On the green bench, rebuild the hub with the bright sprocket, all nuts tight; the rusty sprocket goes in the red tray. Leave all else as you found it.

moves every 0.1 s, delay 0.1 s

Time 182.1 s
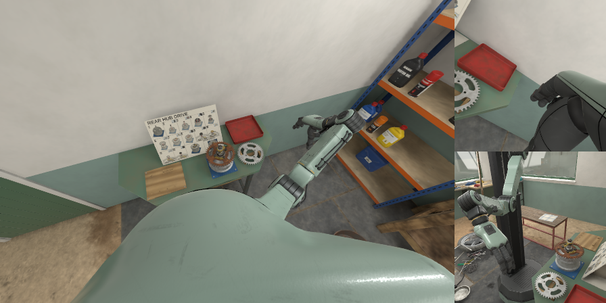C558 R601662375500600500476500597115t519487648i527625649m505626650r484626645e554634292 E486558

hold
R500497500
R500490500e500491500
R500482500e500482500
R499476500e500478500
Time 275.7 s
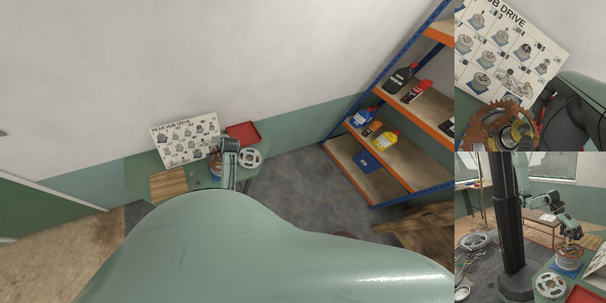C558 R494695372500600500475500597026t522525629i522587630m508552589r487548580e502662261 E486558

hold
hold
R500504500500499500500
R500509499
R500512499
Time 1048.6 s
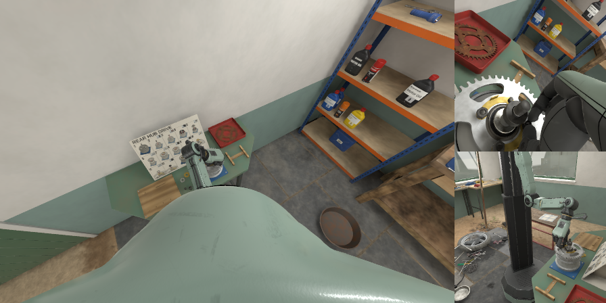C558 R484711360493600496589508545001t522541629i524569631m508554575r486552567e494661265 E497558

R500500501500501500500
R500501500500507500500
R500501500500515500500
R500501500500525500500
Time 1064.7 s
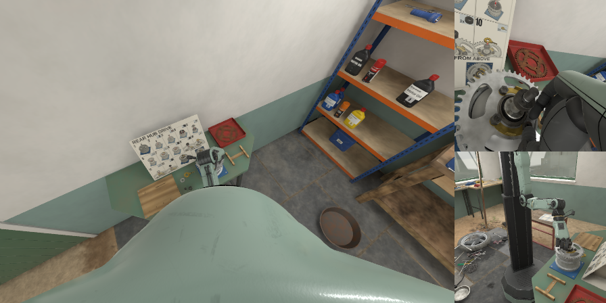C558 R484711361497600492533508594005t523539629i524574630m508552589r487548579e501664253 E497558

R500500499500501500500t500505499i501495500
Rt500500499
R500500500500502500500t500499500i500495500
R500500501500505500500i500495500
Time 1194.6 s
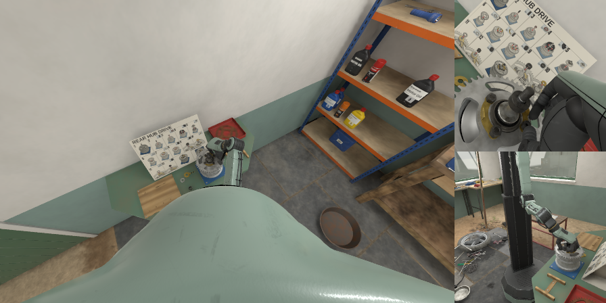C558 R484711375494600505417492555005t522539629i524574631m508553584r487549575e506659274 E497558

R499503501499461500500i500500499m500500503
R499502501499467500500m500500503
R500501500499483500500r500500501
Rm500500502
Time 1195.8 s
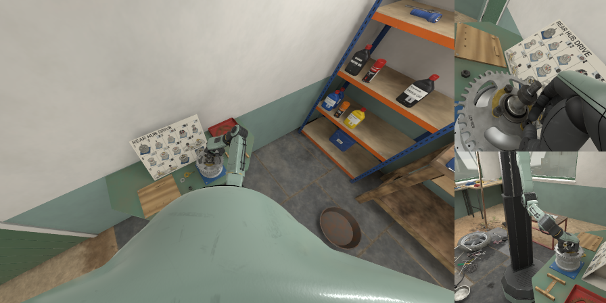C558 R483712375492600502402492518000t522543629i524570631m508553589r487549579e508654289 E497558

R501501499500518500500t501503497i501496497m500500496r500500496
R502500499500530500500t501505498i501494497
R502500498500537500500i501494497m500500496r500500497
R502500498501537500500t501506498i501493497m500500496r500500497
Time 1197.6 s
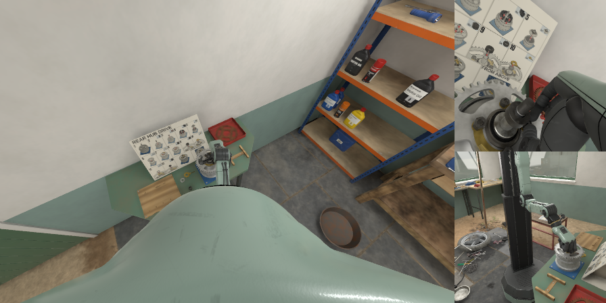C558 R485712374499600507478492597000t522543629i524570631m508554576r486552567e502663256 E497558

R499498501500482500500t500499500
R500499501500475500500t500499500i500502501
R501499502500472500500t500497500i499503500m500499506r500498505
R500499502500470500500t500498500m500498509r500497508
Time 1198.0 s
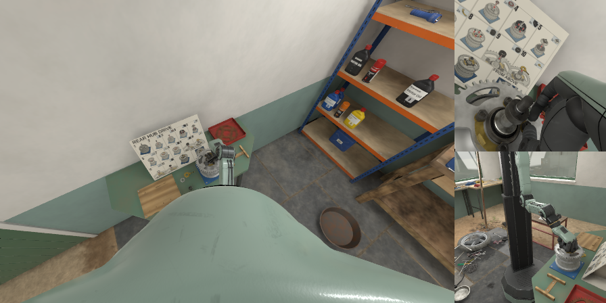C558 R484711375497600507452492587002t522541629i524571631m508554576r486552568e504662262 E497558

R500500501500469501500m500499510r500497508
R500501501499468501500i500501500m500500507r500499506
R500501501499465500500m500500503
R499502501499462500500m500501502r500500502
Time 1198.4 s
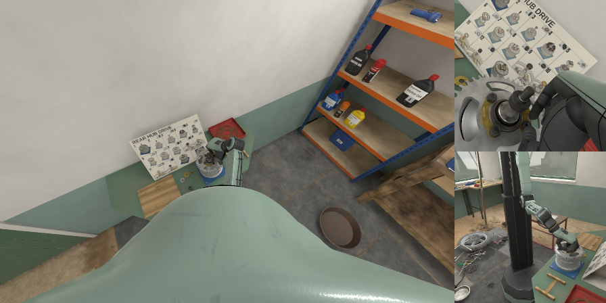C558 R484711375494600505416492554004t522539629i524574631m508552587r487548578e507658277 E497558

R499503501499463500500m500501502
R500502501499477500500r500500501
R500500500499492500500
hold
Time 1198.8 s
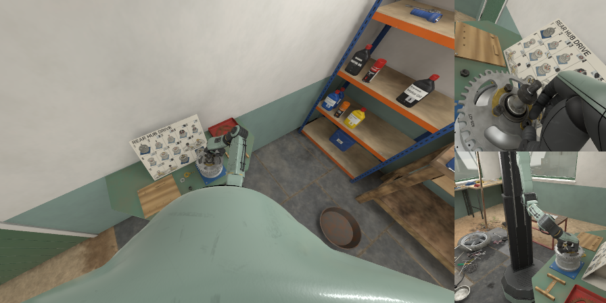C558 R484712375492600502401492515005t522539629i524574631m508553589r487548579e509653289 E497558

R499499499500500500500
Rt500501500i500498500
R500501500500501500500t500505500i501495500
Ri501495500
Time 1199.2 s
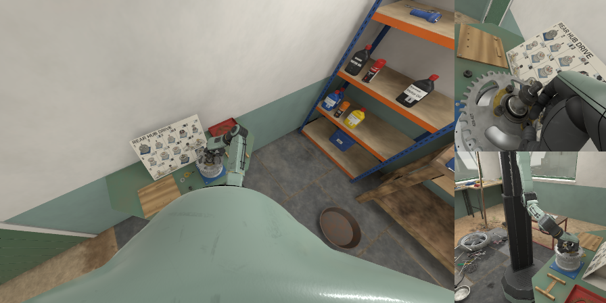C558 R483712375492600502401492514004t522540629i524573631m508553589r486548580e509653290 E497558

R500500500500502500500i501494500
R500500500500503500500t500500499i500498499
R501500500500507500500t500502498i500496498m500500498r500500498
R501501500500514500500m500500496r500500497
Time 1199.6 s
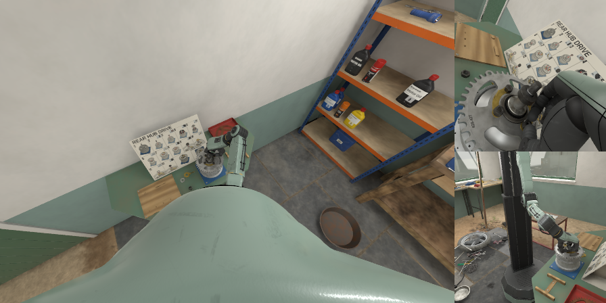C558 R484712375492600502402492518000t522542629i524570631m508553589r486548580e508654288 E497558

R502501499500525500500t501504498i501495497r500500496
R503501498500535500500t501505498i501495497m500500496r500500496
R502500498500538500500t501506498i501494497m500500496
R501500498500535500500i501493497m500500496r500501497
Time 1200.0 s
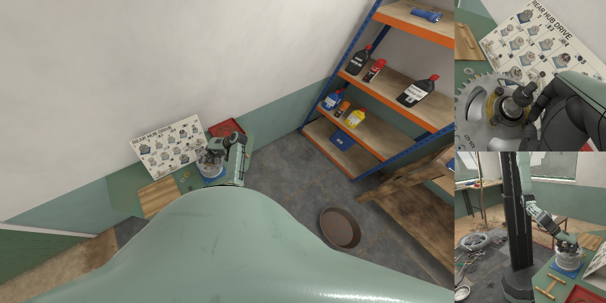C558 R484712375494600504418492557000t522543628i524570631m508553584r487549575e506660272 E497558

R501501498501532500500t501506497m500500496r500501497
R501501499501530499500t502507497i502492496m500500497
R500501499500527499500m500500497r500501497
R500501499500526500500t501508496i502491495
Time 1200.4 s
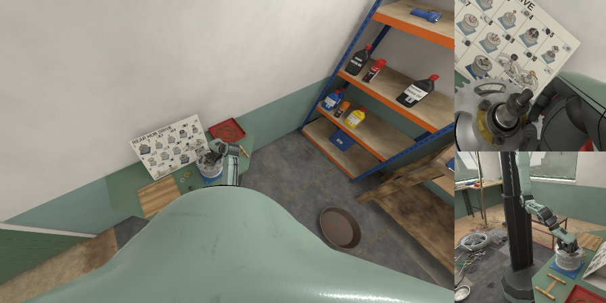C558 R485712375497600507454493588000t522543629i525569631m508553580r486550571e503663260 E497558

R499501499501522500500t501509496i501490495m500501498r500501498
R499500499501512500500
R499500500500504500500m500501498r500501498
Ri502491495
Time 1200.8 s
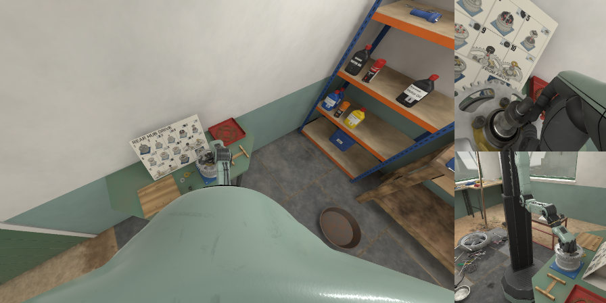C558 R485712374498600508478492597000t522543629i524569631m508554577r486551569e502663256 E497558

Rt502508496
Rt501506497i501494497
R499499500t500501499i500499499r500500501
R499498500500497500500t500499500i500501500m500500501
R499498500500486500500i500501500
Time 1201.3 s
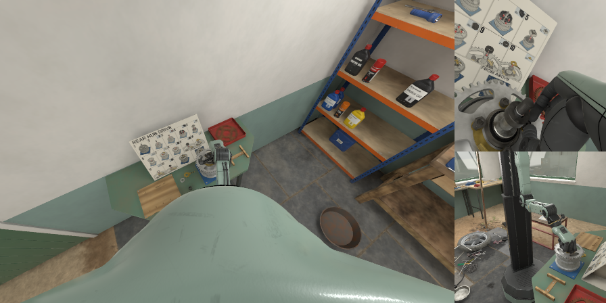C558 R485712374498600508477492597000t522542629i524569631m508554576r486551568e502663256 E497558

R500498501500477499500t500499500i500502500
R501498501500474500500t500498500i500503500m500500501r500499501
R500499502500471501500t500497500i499504500m500499506r500498505
R500500502500469500500t500498500m500498509r500499506
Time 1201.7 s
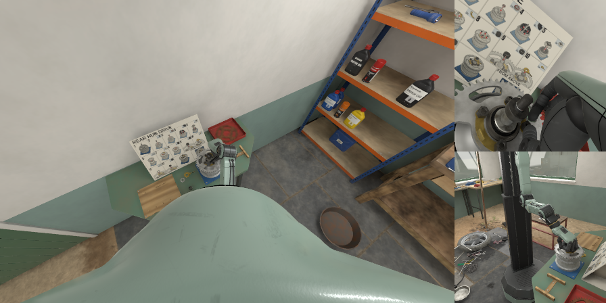C558 R484711375496600507446492584003t522541629i524572631m508554578r486551569e504662264 E497558

R500500501499468500500i500501499m500499509r500499507
R500501501499466500500m500500506r500499506
R500503501499463500500
R499504501499461500500m500500502r500499503
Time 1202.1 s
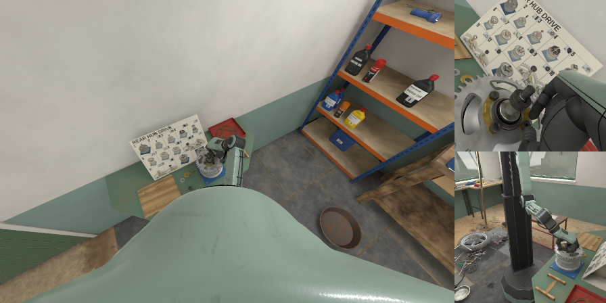C558 R484711375494600505412492547005t522539629i524574630m508553588r487549578e507657280 E497558

R499502501499471501500
R500500500499487501500
hold
R499499499
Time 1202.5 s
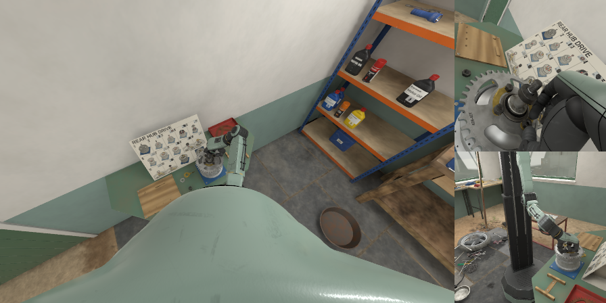C558 R484712375492600502401492514005t522539629i524574630m508553589r487548580e509653289 E497558

hold
Rt500504500i500497500
R500501500500501499500t500505500i500495500
hold
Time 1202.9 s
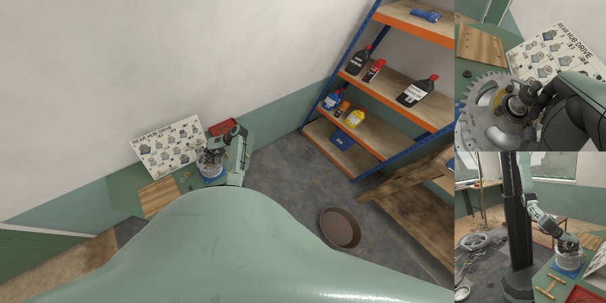C558 R484712375492600501401492515002t522541629i524572630m508553589r487548580e508653289 E497558

R500500499500502500500t500499500i500495500
R501500499500506500500t501500499i500498499
R501500499500511500500t501503498i501497498m500500498r500501498
R501501500500520500500m500500496r500500496
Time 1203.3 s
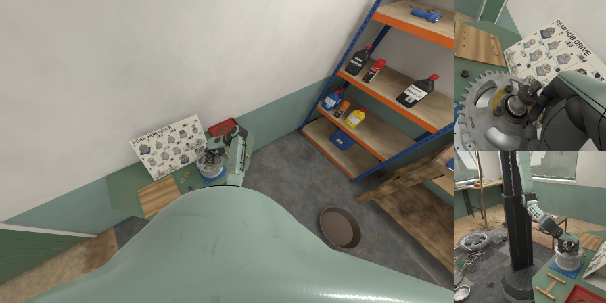C558 R484712375493600502403493521000t522542628i524570631m508553589r487548580e508655286 E497558

R502501499500532500500t501505498i501495497
R502500498500538500500i501494498m500500496r500500496
R502500498501536500500t501506498i501493497m500500496r500500497
R501500498501533500500m500500496r500500497
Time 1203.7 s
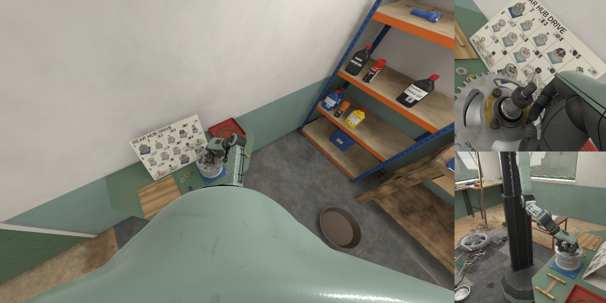C558 R484712375494600504423493564000t522543628i524570631m508553584r487548575e505661269 E497558

R501501499501531500500t501507497i501492496m500500496r500501497
R501501499501528500500m500500497r500501497
R500501499500526500500t501508496i502491495m500500497r500501497
R500500499500525500500m500501497
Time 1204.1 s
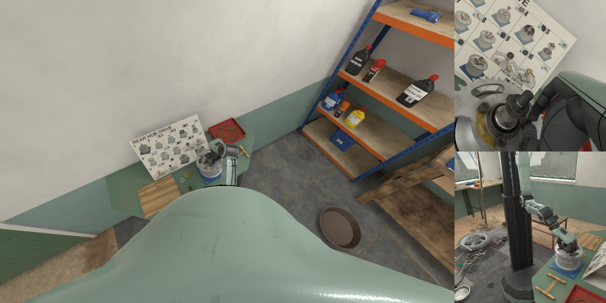C558 R485712375497600507459492591000t522543629i524570631m508553579r486549571e503663259 E497558

R500500500501517499500r500501498
R499500500
R499500500500501500500
Rm500500499r500502499
